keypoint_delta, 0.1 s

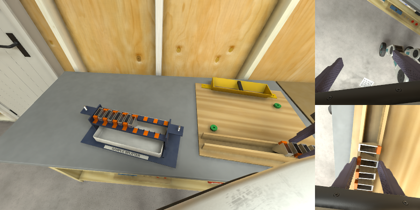R 530 464 193, 0 100 0, 16 0 99, 53. L -462 305 -106, 0 100 0, 83 0 56, 128. Base. Head -17 48. Camera 540, 0 75 66, 100 0 0

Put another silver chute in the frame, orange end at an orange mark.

R500500500505500534495499467 L500500500 B500500500 E501500
